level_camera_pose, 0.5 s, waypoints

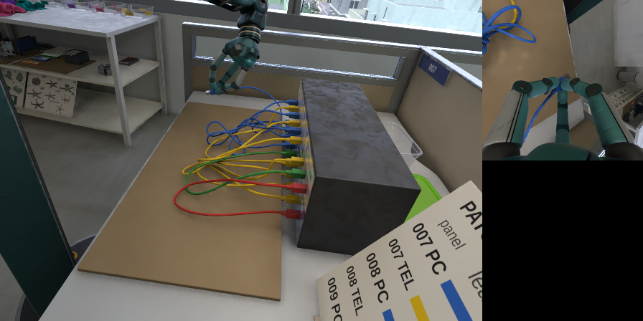R -49 318 824, -57 81 -13, -59 -30 75, 7, tips 0 -16 152, 5 3 151, -12 7 152. Base. Camera 442, 4 57 82, 100 -7 0
R488580456443581487441470575007t500500500i500500500m500500500 B500500500

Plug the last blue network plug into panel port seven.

R486579457443580519489470595000t499509496i500499500m509489494
